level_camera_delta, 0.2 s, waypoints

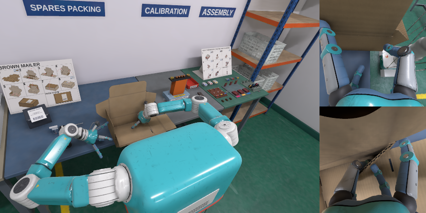R -15 855 886, -29 85 43, 74 49 -46, 0, tips 0 -10 124, 76 0 122, 0 1 120, -76 0 122. L -194 832 679, 74 58 33, 67 -63 -39, 66, tips 0 40 123, 97 0 107, 0 -40 123, -96 0 108. Base. Camera 1663, 9 63 78, 99 -14 0

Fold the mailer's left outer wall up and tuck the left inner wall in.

R501510500499500499500t500530478i501500500m500469469r500500500 L497496518497490496501t500500500i503500495m500499500r500500500 B500500500
